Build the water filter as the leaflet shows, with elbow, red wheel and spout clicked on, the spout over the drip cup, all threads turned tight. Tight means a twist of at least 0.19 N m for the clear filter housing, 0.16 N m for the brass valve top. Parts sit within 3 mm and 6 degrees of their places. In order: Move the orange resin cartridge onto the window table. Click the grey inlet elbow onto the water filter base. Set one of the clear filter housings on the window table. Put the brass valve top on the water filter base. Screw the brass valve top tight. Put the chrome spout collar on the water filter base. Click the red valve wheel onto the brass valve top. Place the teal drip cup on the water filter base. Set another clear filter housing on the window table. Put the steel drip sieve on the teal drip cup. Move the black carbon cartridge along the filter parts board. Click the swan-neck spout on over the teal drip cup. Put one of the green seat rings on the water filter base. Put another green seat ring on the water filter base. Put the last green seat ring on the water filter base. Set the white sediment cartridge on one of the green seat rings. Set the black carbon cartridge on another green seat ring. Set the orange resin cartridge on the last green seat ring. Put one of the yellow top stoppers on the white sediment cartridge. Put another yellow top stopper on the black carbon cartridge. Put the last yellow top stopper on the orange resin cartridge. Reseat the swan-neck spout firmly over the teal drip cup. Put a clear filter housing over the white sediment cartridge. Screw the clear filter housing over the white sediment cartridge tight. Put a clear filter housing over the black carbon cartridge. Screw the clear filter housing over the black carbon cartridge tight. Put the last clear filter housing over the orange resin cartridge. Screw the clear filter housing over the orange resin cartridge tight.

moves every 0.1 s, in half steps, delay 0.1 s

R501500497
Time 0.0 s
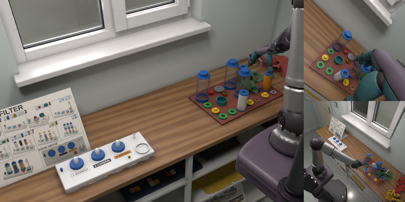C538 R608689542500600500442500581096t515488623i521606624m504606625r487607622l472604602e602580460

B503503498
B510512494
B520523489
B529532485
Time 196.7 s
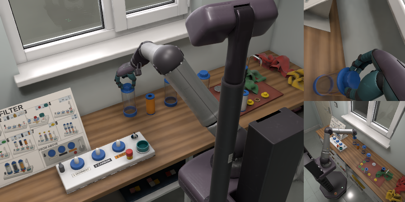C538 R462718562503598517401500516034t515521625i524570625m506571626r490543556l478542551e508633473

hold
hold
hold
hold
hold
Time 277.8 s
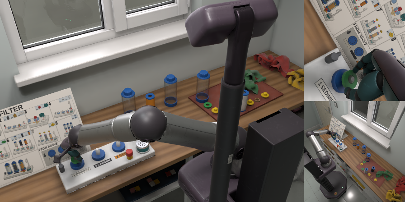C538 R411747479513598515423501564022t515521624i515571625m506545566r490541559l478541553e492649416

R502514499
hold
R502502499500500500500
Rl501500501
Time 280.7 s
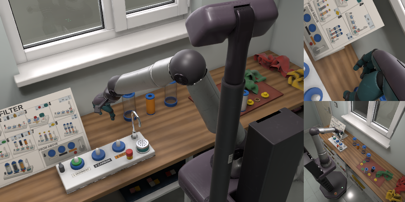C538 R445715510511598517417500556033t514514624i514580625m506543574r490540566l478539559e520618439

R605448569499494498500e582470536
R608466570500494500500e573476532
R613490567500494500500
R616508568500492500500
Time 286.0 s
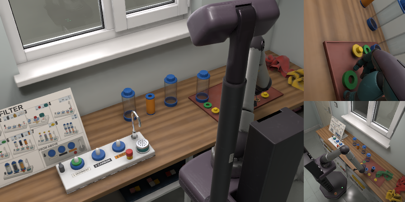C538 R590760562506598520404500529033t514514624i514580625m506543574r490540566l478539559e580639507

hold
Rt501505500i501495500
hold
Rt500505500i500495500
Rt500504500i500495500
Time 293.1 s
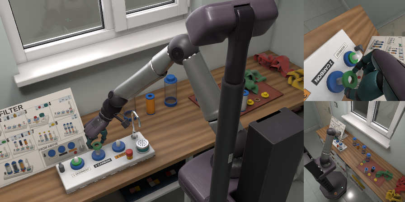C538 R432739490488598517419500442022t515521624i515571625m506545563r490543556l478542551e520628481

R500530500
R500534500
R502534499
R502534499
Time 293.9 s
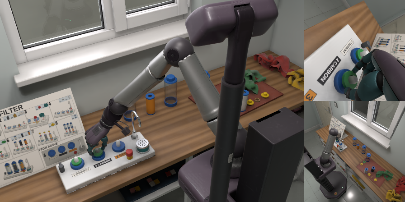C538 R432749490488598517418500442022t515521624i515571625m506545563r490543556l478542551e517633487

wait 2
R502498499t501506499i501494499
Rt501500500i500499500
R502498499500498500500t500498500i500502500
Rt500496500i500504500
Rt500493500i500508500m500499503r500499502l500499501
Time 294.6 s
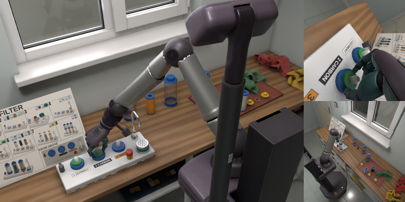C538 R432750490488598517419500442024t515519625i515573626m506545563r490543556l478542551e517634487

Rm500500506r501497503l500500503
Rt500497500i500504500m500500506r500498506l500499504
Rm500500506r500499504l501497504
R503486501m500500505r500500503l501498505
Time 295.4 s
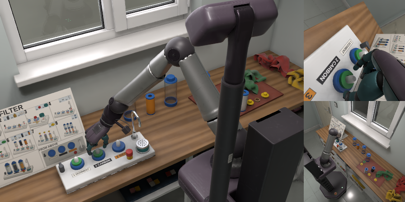C538 R433746490488598517418500442033t515513625i515580626m506543573r490540563l478539558e519631485

R543404528497528499500r500500502
R553406532497532499500r500500502
R557410537497536499500
R560412538497536499500
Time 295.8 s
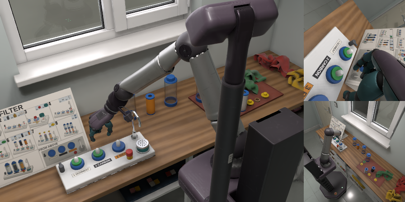C538 R440728495491598518410500457033t515513625i515580626m506544574r490540566l479539560e530619472

R561414539497538499500
R561416539496538497500
R563420538496538497500
R565430542497540499500
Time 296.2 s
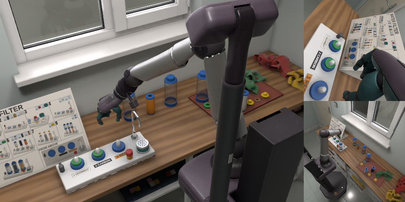C538 R450714502496598517402500478033t515513625i515580626m506544574r490540566l479539560e541613461

R568448544497542499500
R572466547497544499500
R575482548497546499500
R576494549497548499500
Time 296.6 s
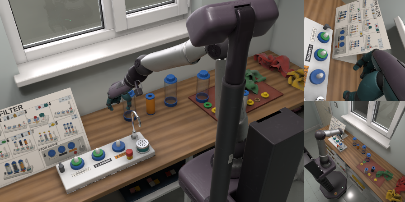C538 R460706509500599516400500500033t515513625i515580626m506544574r490540566l479539560e547610455

R576500549497548499500
R576504549497546499500
R576506549498546501500
R577510548498546501500
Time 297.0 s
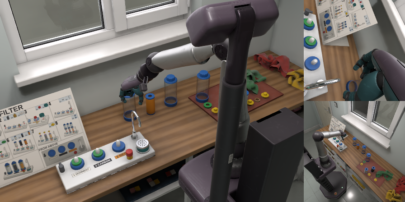C538 R474705518504599513405500531033t515513625i515580626m506544574r490540566l479539560e552609451

R576510549498548501500
R576512549498546501500
R576512549498546501500
R576512549498546501500
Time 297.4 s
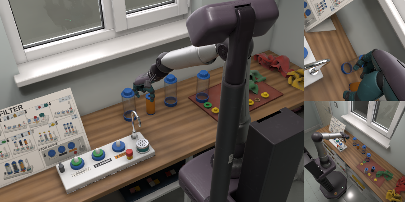C538 R485707526506599510415500553033t515513625i515580626m506544574r490540566l479539560e553609449

R576510549498548501500
R576512549498548501500
R576512549499546503500
R578512550499546503500
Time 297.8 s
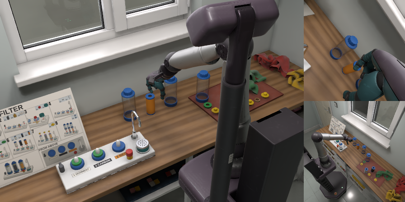C538 R498709535508599507434500575033t515513625i515580626m506544574r490540566l479539560e553609449

R578510550499546503500
R576512549499548503500
R576512549499548503500
R576512549499548503500e461508517
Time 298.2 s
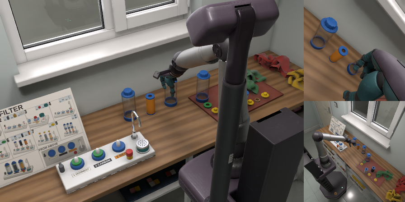C538 R511712543507600504457500590033t515513625i515580626m506544574r490540566l479539560e550609451

R577510548499546503500e456508520
R577512548499546503500e454512524
R577510548501546502500
R576512549501548502500
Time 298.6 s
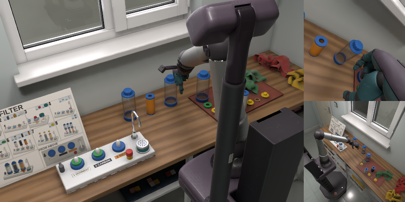C538 R524714552506600501483500599033t515513625i515580626m506544574r490540566l479539560e543611454

R576510549501548502500
R576512549502546503500
R577512548502546503500
R577512548502546503500
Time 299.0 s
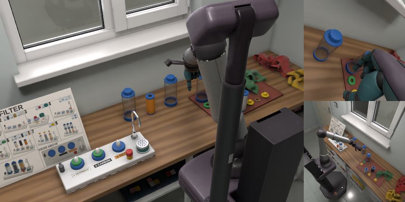C538 R538716562504600499515500599033t515513625i515580626m506544574r490540566l479539560e533615462

R577510548502548503500
R576512547501546502500
R576516547501546502500
R570526543501544502500
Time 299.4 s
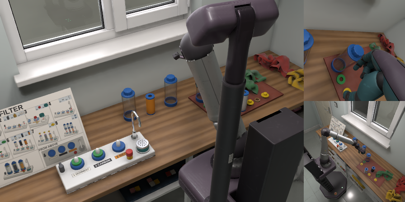C538 R549718569502600499539500592033t515513625i515580626m506544574r490540566l479539560e528619469

R563540538503538501500
R548560528503530501500
R533582518503520501500
R519594510501512502500
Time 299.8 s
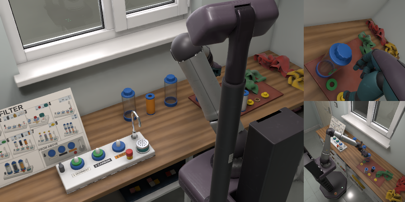C538 R560726577500600500560500580033t515513625i515580626m506544574r490540566l479539560e521629483

R509592504
R505578502
R503558498
R503538498
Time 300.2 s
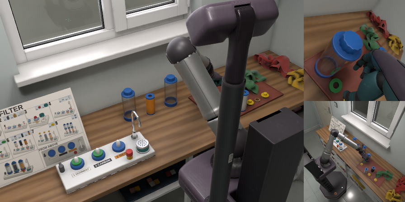C538 R562740578500600500563500577033t515513625i515580626m506544574r490540566l479539560e519635490

hold
hold
R501500497
hold
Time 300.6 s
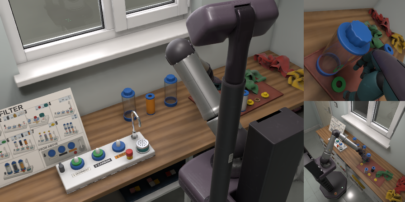C538 R562745578500600500563500577033t515513625i515580626m506544574r490540566l479539560e519637493

hold
R499510498
R497522499
R497532499
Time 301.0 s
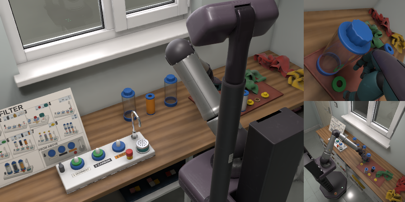C538 R562746578500600500563500577033t515513625i515580626m506544574r490540566l479539560e518637493

R499534498
R501536497
R501538497
R502538499
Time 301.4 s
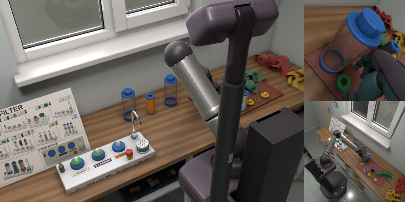C538 R561752578500600500563500577033t515513625i515580626m506544574r490540566l479539560e517641495

R502536499
R502532499
R502528499
hold
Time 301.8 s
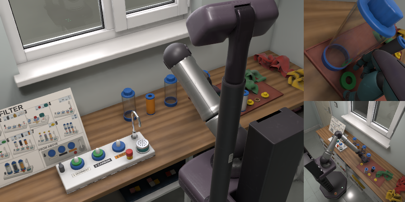C538 R561758578500600500563500577033t515513625i515580626m506544574r490540566l479539560e517644499

hold
hold
R501500497
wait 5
R500502500
hold
Rt501499500
hold
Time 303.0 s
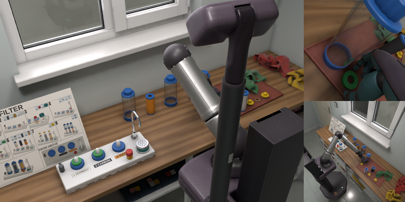C538 R561760578500600500563500577033t514514624i515580626m506544574r490540566l479539560e516646500

R501500497
hold
Rt501505500i500495500
hold
Rt500505500i500495500
Rt500505500i500494500
Ri500494500
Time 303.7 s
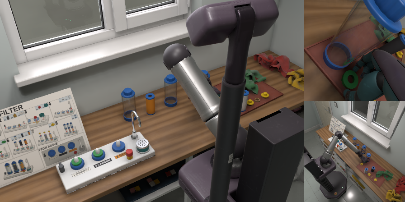C538 R561760577500600500563500577029t515516624i515575626m506544574r490540566l479539560e516646500

Rt500505500i500494500
Rt500505500i500494500
Rt500505500i500493500
Rt500503499i500497499
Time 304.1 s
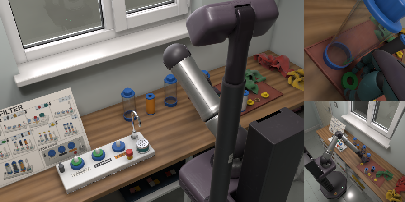C538 R561760577500600500563500577023t515518625i515569626m506544574r490540566l479539560e516646499

Rt501507499i501493498m500500499r500500499l500500499
R502502499t501512498i502490497m500500497r500500497l500500497
Rt501514498i502489497l501500497
Rt501510498i501493498m500500497r500500497
Rt500508499i500494499m500500497r500500497l501500497
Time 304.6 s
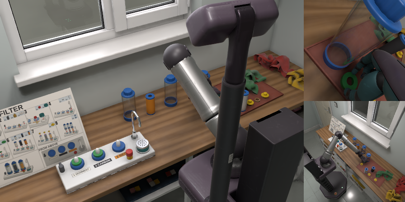C538 R561760578500600500563500577021t515519624i516567625m507544572r490540564l479539558e516646500

Rm500500497
Rt501508499m500500497r500501498
Ri501493498l500501499
hold
R502498499
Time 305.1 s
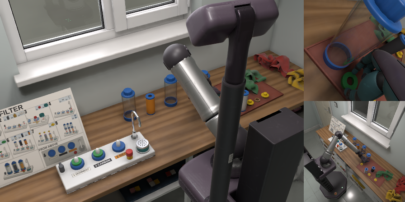C538 R561760578500600500563500577022t515519624i515568625m507544567r490541560l479540554e516646500

R502482499
R502460499
R502430499
R502406499t500504500i500496500r500501499
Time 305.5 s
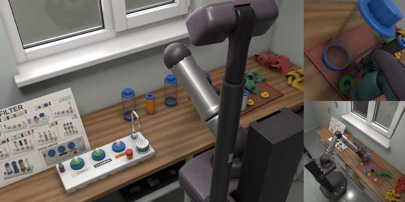C538 R561756578500600500563500577012t516526623i516562624m507544567r490541560l479540554e516644498

R498386497t500504499i501495499m500500499l500501499
R492378493500498500500t499501501i499501502m500500507r500499506l500499505
R479386482500494500500t499502501i499501502
R471414477500492500500i499501501
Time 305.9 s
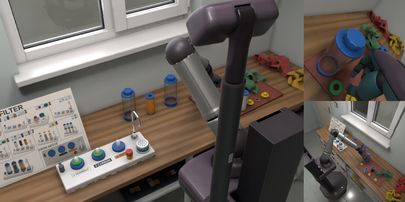C538 R560737577500600500563500578008t516529624i516560625m507543570r491540563l479540556e518635489

R479452482t500504500i501495500
R491480491t500505500i501494500
Rt500505500
Rt500504500i501495500
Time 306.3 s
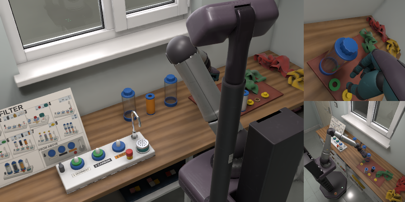C538 R557729574500600500560500580002t515533624i516556626m507544574r490540566l479539559e519629481

Rt500504500i501495500
Rt500504500i500496500
R501502497498502501500t500493500i499507500
R498506492496506505500t500480500i498527500
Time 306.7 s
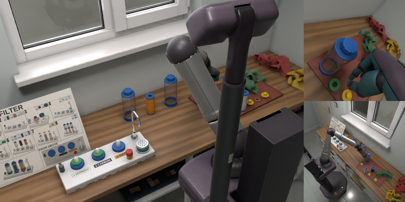C538 R557729574500600500560500580000t515537624i517552626m507544574r490540566l479539559e519629480

R495510487491508508500t499477500i498529500
R493514483488512511500t500483500i499520499
R493518483488512511500i500507499
R493526483488512511500
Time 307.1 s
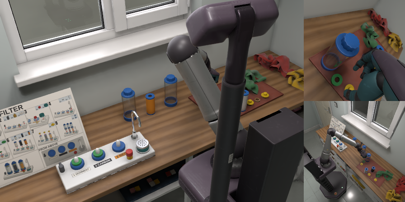C538 R556731572495600495564507576032t515515625i515579626m507544574r490540566l479539559e519629481

R497532486491510508500
R499538489
R500540496
R501542497
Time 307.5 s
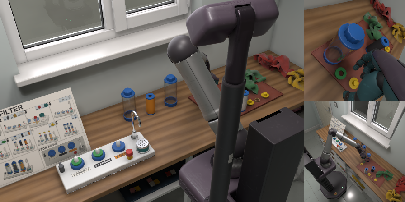C538 R554737570491599490568514572034t515513624i515580625m507544574r490540566l479539559e519631485

R502544499
R503544498
R502544499
R501544497
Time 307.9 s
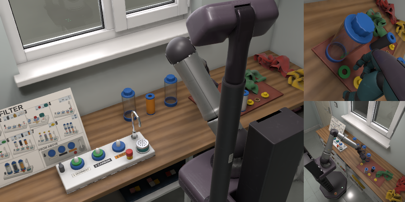C538 R554745570491599490568514572034t515513624i515580625m507544574r490540566l479539559e518634489

R502542499
R502538499
R502530499
hold
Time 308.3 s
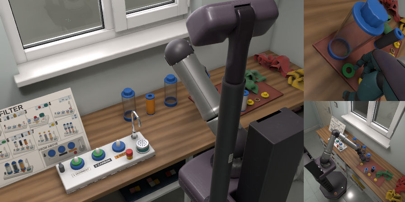C538 R555751570491599490568514572034t515513624i515580625m507544574r490540566l479539559e518637492

hold
hold
R499508498498500501500
R499516498
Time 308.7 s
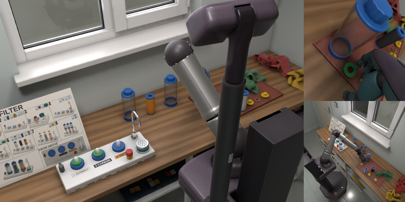C538 R554753570491599490568514572034t515513624i515580625m507544574r490540566l479539559e517638493

R500524500
R502526499501500502500
R502524499
R502520499
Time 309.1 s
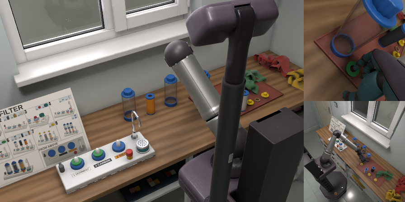C538 R554757570490599490568514572034t515513624i515580625m507544574r490540566l479539559e517640495

R510512501
R519506505
R527500508
R528500509
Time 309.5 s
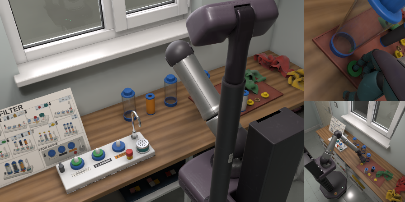C538 R556759571490599490568514572034t515513624i515580625m507544574r490540566l479539559e518641497

R530498508
R530498508
R530498508
R525498509
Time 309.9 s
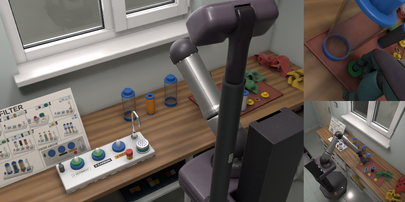C538 R561759572490599490568514572034t515513624i515580625m507544574r490540566l479539559e522641499

R516500505
R507498501
R502486499
R502472499
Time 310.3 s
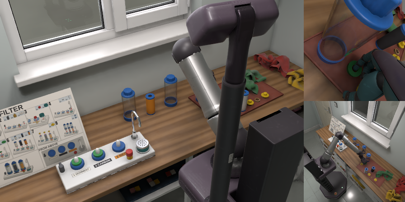C538 R563759574490599490568514572034t515513624i515580625m507544574r490540566l479539559e525641501

R504460503503502496500
R508456507506502494500
R515454515509504491500
R522454520512506489500
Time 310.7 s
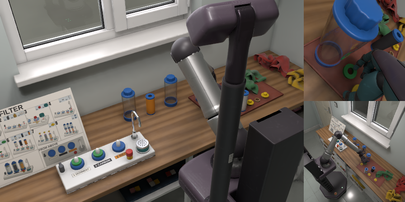C538 R565752575492599493569511572034t515513624i515580625m507544574r490540566l479539559e523639497

R523458521514508488500
R521466518512506489500
R513478511507504492500
hold
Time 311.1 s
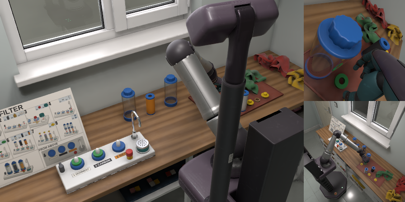C538 R568746579499600499572501570034t515513624i515580625m507544574r490540566l479539559e518640495

hold
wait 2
R502500499t500498500i501504500m499499504
Rt500490501i503513501m498503522
Rt500481500i505517501m498525542
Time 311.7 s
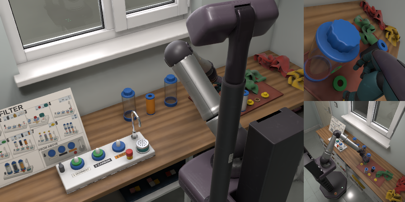C538 R568745579500600500572501569034t515513624i515581625m506544575r490540566l479539559e517640495

R502498499t500478499i506521499m500549544
Rt500484498i505513498m501558528
Ri504508498m501538509
Rm501520500
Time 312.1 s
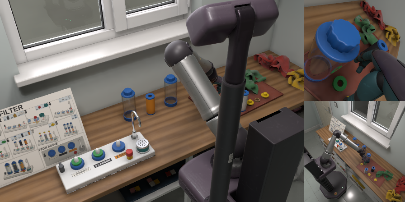C538 R568745579500600500572501569090t515490624i522604625m505587625r490540566l479539559e517640495

Rm501507500
Rt500505501i500494501m500493500
Rt500516501i500488500m500487500
Rt500516501i500489500
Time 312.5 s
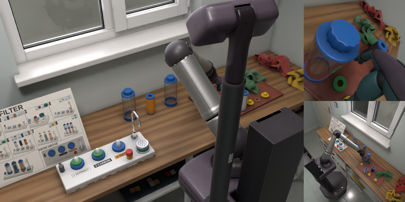C538 R568745579500600500572501569096t515489623i524603625m506604625r490540566l479539559e517640495

Rt500513500m500488500
Rt500512500i500491499m500488500
Rt500507500i500488500m500489500
Rt500506500i500495500m500495500
